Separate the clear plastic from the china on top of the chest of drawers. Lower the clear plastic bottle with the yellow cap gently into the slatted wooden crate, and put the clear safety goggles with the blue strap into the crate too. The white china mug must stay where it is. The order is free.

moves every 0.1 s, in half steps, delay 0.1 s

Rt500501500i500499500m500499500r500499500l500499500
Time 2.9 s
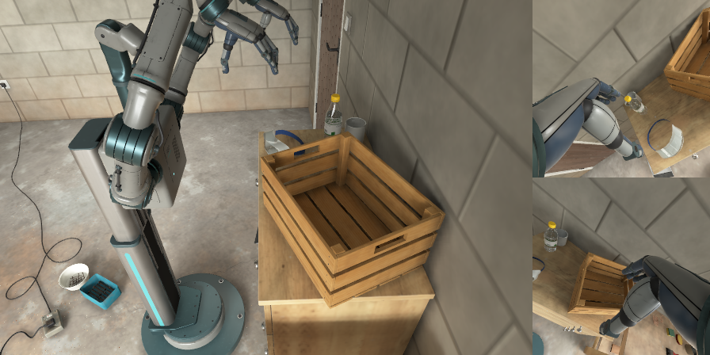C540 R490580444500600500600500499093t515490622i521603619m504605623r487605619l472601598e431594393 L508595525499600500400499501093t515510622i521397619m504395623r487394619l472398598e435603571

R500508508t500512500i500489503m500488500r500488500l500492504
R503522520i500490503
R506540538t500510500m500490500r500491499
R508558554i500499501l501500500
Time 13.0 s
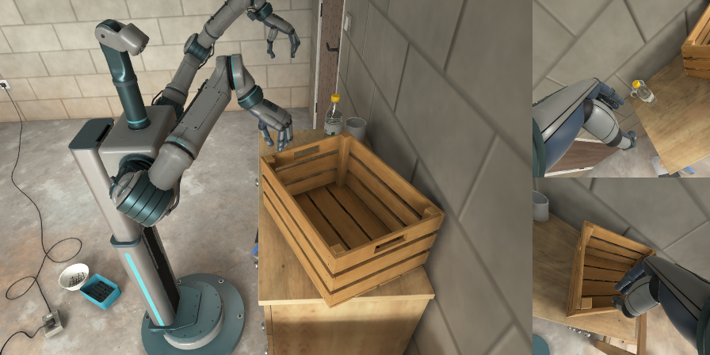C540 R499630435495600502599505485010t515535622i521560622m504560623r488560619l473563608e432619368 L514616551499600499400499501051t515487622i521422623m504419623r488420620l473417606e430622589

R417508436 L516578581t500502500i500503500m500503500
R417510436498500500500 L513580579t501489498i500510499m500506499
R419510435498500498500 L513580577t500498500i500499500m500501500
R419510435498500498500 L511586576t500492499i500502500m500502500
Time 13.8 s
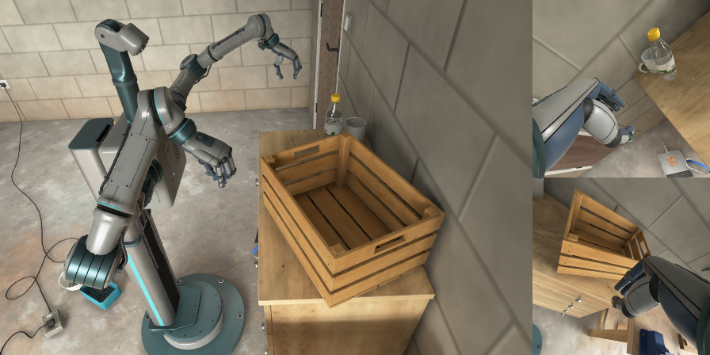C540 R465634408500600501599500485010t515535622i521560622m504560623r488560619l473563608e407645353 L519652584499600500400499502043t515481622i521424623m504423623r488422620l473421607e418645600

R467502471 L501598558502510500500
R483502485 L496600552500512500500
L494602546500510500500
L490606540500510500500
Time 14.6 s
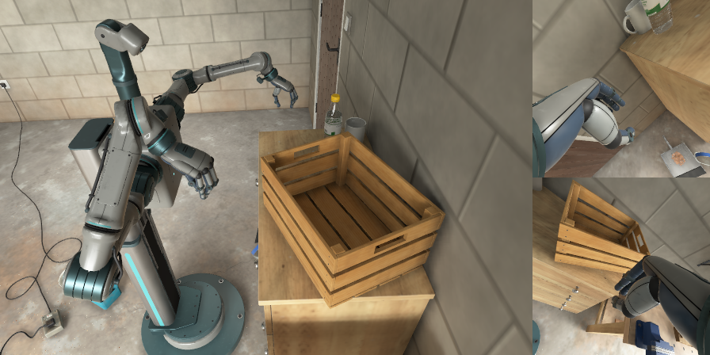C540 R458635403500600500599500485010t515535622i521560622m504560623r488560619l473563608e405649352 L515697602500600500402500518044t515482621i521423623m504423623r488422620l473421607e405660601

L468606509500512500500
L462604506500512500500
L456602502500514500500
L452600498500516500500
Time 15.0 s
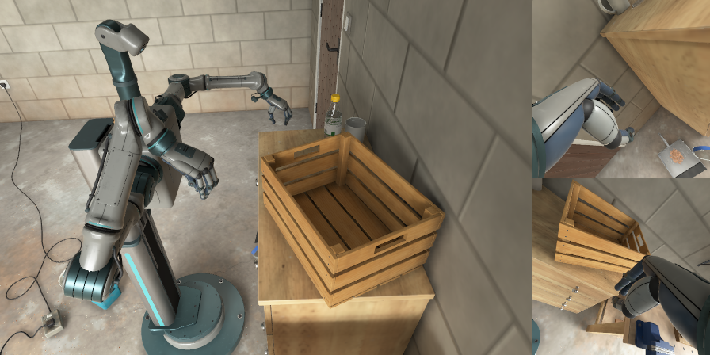C540 R458635403500600500599500485010t515535622i521560622m504560623r488560619l473563608e405649352 L507720604500600500404500527044t515482621i521423623m504423623r488422620l473421607e399663600

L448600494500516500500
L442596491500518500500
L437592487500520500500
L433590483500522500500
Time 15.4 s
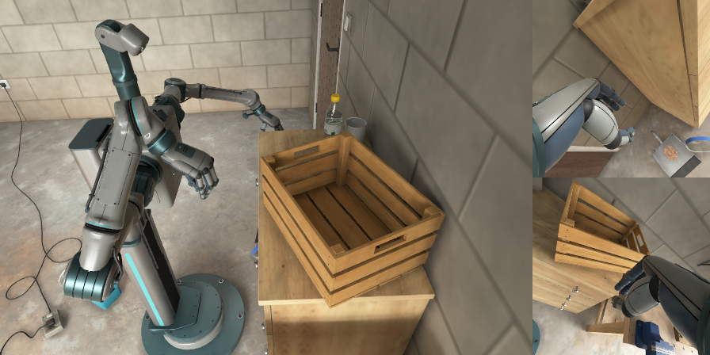C540 R458635403500600500599500485010t515535622i521560622m504560623r488560619l473563608e405649352 L495741602500600500408500539044t515482621i521423623m504423623r488422620l473421607e393667599

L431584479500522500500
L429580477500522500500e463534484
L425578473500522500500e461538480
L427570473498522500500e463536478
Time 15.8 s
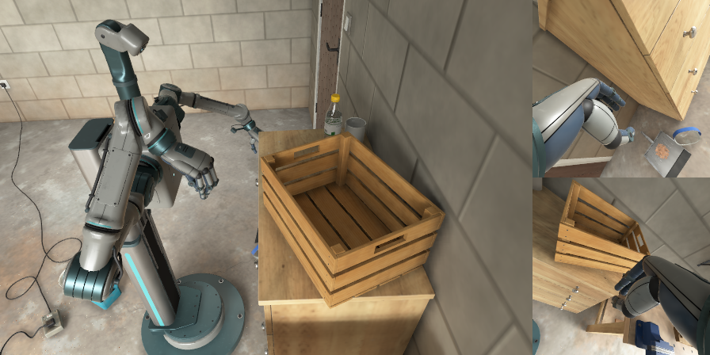C540 R458635403500600500599500485010t515535622i521560622m504560623r488560619l473563608e405649352 L480759598500600501416500554044t515482621i521423623m504423623r488422620l473421607e386674596

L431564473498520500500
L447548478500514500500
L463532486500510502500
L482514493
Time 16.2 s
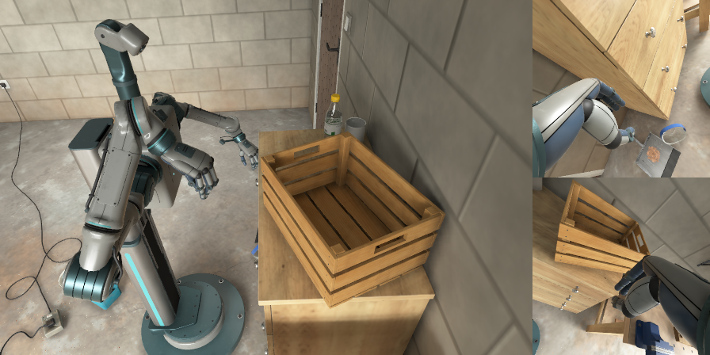C540 R458635403500600500599500485010t515535622i521560622m504560623r488560619l473563608e405649352 L467771592500600500423500564044t515482621i521423623m504423623r488422620l473421607e380679592

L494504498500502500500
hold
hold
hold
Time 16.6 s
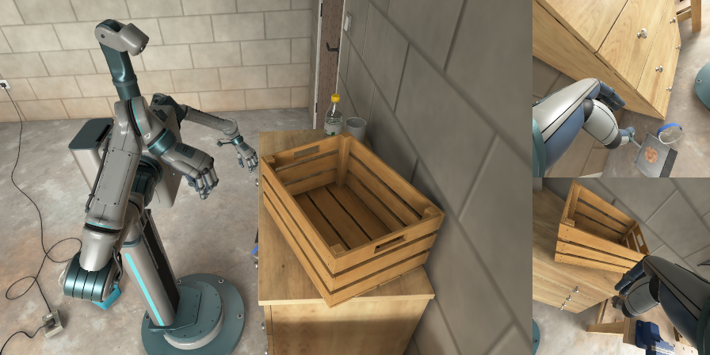C540 R458635403500600500599500485010t515535622i521560622m504560623r488560619l473563608e405649352 L465772592500600500424500565044t515482621i521423623m504423623r488422620l473421607e380679592

hold
L500502500
R500504500 L500506500
R500512500e500512500 L500512500e500512500
R500520500e500520500 L500520500e500522500
R500526500e500526500 L500526500e498528500
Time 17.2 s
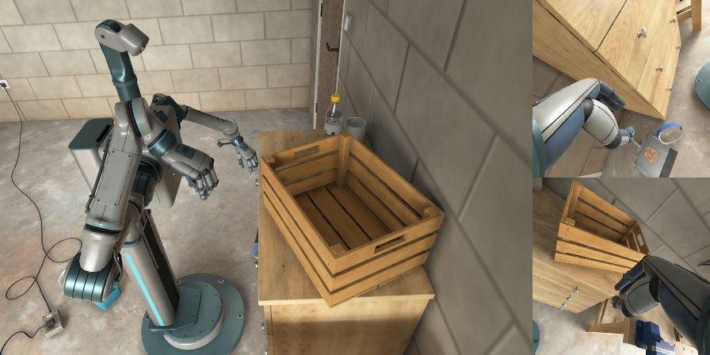C540 R458637403500600500599500485010t515535622i521560622m504560623r488560619l473563608e405652352 L465774592500600500424500565044t515482621i521423623m504423623r488422620l473421607e380681592

R500532500e500532500 L500532500e500532500
R500538500e500538500 L500538500e500538500
R500542500e500542500 L500542500e502540500
R502548500e498548500 L500548500e504542500
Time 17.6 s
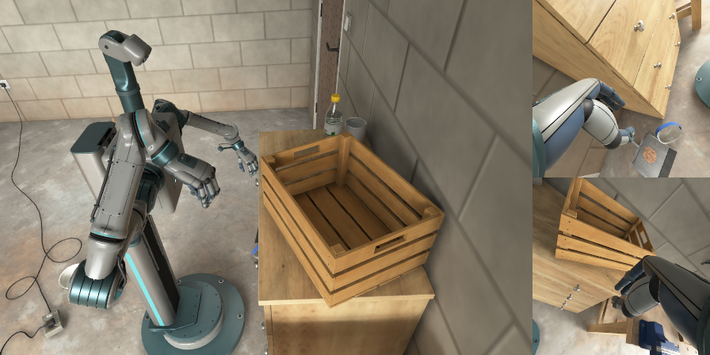C540 R458645403500600500599500485010t515535622i521560622m504560623r488560619l473563608e405660352 L465782592500600500424500565044t515482621i521423623m504423623r488422620l473421607e380689592

R500546500e498546500 L500548500e504542500
R500540500e500540500 L502540500e502540500
R500538500e500538500 L500536500e500538500
R500538500e500538500 L500536500e500538500
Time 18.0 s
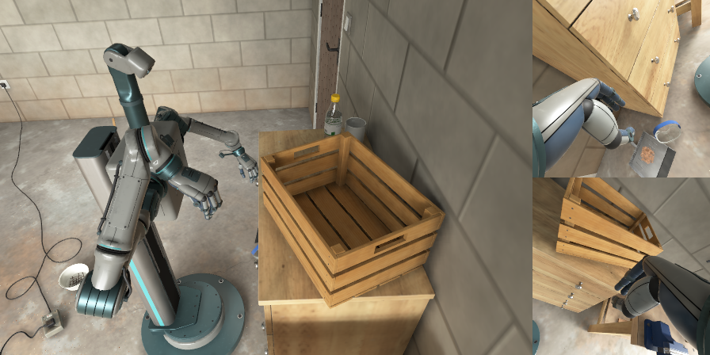C540 R458654403500600500599500485010t515535622i521560622m504560623r488560619l473563608e405669352 L465792592500600500424500565044t515482621i521423623m504423623r488422620l473421607e381698592

R500536500e500536500 L500536500e498536500
R500538500e500536500 L500538500e500538500
R500538502e500538500 L500538500e500538500
R500536500e500536500 L500536500e500538500
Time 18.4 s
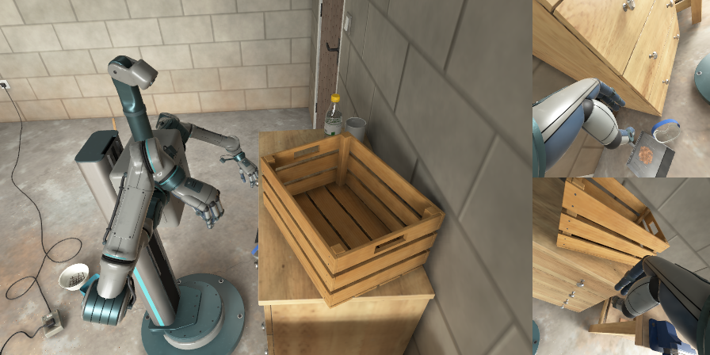C540 R458662403500600500599500485010t515535622i521560622m504560623r488560619l473563608e405677352 L465800592500600500424500565044t515482621i521423623m504423623r488422620l473421607e381706592

R500536500e500536500 L500536500e500536500
R500538500e500538500 L500538500e500536500
R500538500e500538500 L500538500e500538500
R500538500e500538500 L500538500e500538500
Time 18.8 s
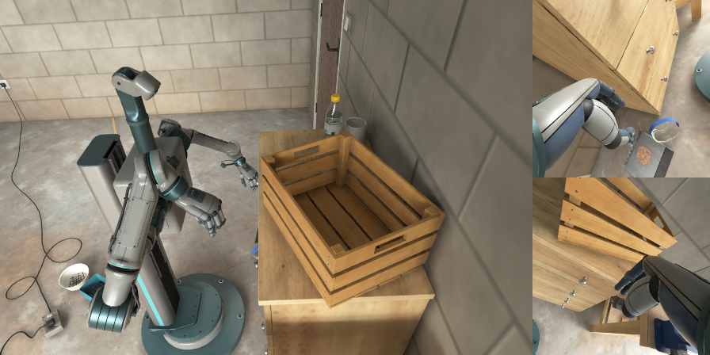C540 R458670403500600500599500485010t515535622i521560622m504560623r488560619l473563608e405685352 L465808592500600500424500565044t515482621i521423623m504423623r488422620l473421607e381714592

R500534500e502534500 L500534500e498536500
R500534500e502536500 L500536500e498536500
R500538500e500538500 L500538500e500538500
R500540500e498540500 L500540500e500538500
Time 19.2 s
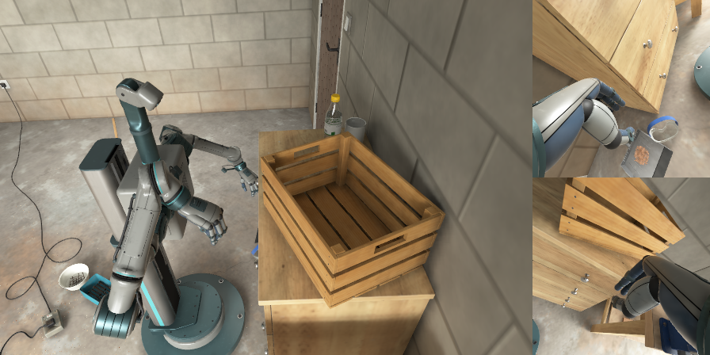C540 R458678403500600500599500485010t515535622i521560622m504560623r488560619l473563608e405693352 L465816592500600500424500565044t515482621i521423623m504423623r488422620l473421607e381722592

R500540500e500540500 L500540500e500540500
R500540500e500540500 L500540500e500540500
R500540500e500540500 L500540500e500540500
R500540500e500540500 L500540500e500540500
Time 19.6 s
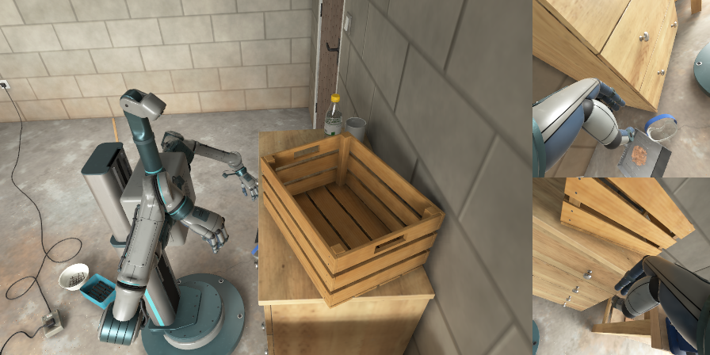C540 R458687403500600500599500485010t515535622i521560622m504560623r488560619l473563608e405702352 L465825592500600500424500565044t515482621i521423623m504423623r488422620l473421607e381731592

R500538500e500538500 L500538500e500538500
R500540500e500538500 L500538500e500538500
R500540500e500538500 L500538500e500538500
R500538500e500538500 L500540500e500540500
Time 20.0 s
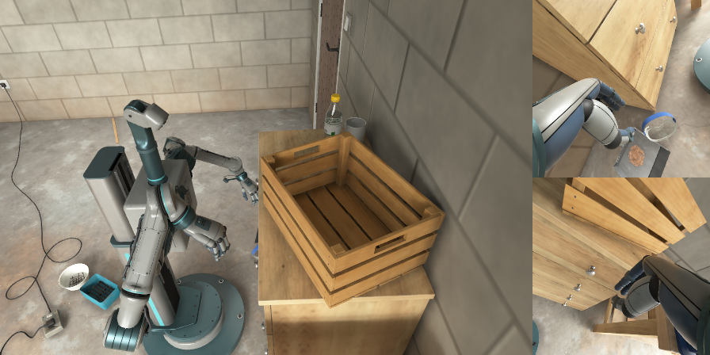C540 R458696403500600500599500485010t515535622i521560622m504560623r488560619l473563608e405711352 L465833592500600500424500565044t515482621i521423623m504423623r488422620l473421607e381739592

R500538500e500538500 L500538500e500540500
R500538500e500538500 L500538500e498538500
R500540500e500540500 L500540500e500538500
R500538500e500540500 L500540500e500538500
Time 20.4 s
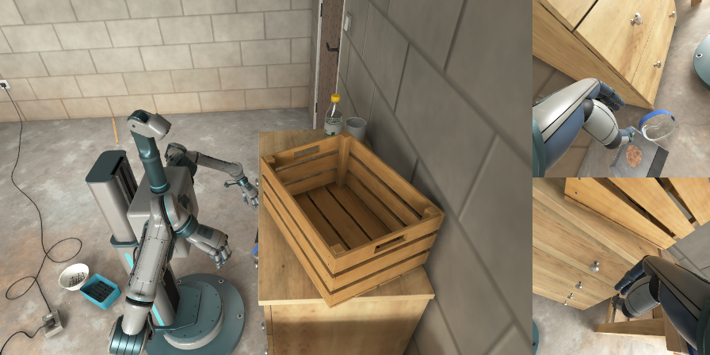C540 R458704403500600500599500485010t515535622i521560622m504560623r488560619l473563608e405719352 L465841592500600500424500565044t515482621i521423623m504423623r488422620l473421607e381748592

R500536500e500536500 L500536500e498538500
R500540500e500540500 L500540500e500540500
R500540500e500540500 L500540500e500540500
R500540500e500540500 L500540500e500540500
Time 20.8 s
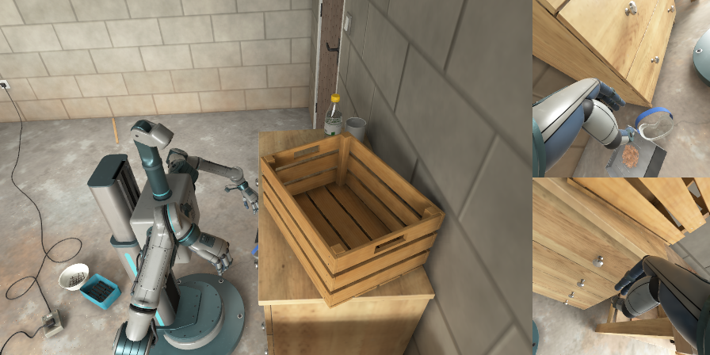C540 R458713403500600500599500485010t515535622i521560622m504560623r488560619l473563608e405728352 L465850592500600500424500565044t515482621i521423623m504423623r488422620l473421607e381756592

R500542500e500542500 L500542500e500540500
R500538500e500540500 L500538500e500540500
R500540500e500540500 L500538500e500540500
R500542500e500540500 L500540500e500540500
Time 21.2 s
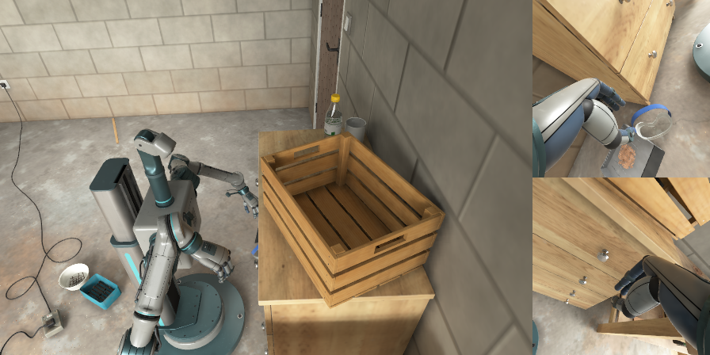C540 R458721403500600500599500485010t515535622i521560622m504560623r488560619l473563608e405736352 L465858592500600500424500565044t515482621i521423623m504423623r488422620l473421607e380765592

R500538500e500538500 L500540500e500540500
R500536500e500538500 L500538500e500538500
R500536500e500538500 L500536500e498538500
R500532500e502534500 L500532500e496538500
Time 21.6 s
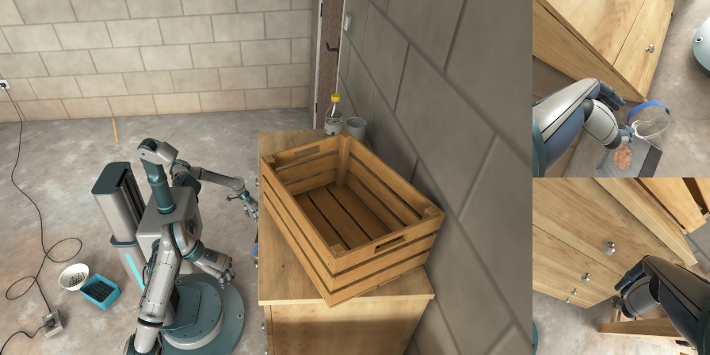C540 R458729403500600500599500485010t515535622i521560622m504560623r488560619l473563608e405745352 L465867592500600500424500565044t515482621i521423623m504423623r488422620l473421607e380773592

R500526500e502528500 L500526500e496532500
R500518500e502520500 L500520500e498522500
R500512500 L500512500e500512500
L500506500
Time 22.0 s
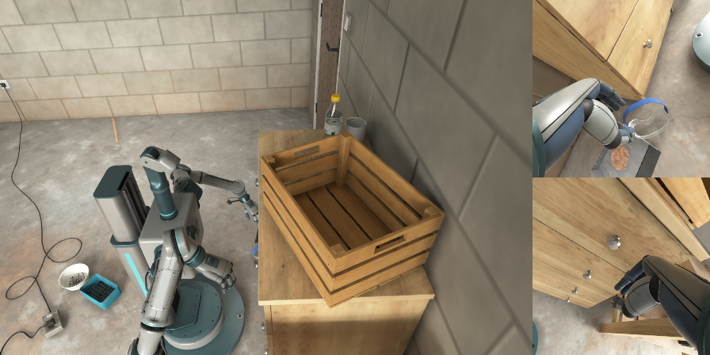C540 R458734403500600500599500485010t515535622i521560622m504560623r488560619l473563608e405749352 L465872592500600500424500565044t515482621i521423623m504423623r488422620l473421607e380779592

R500504500
hold
hold
hold
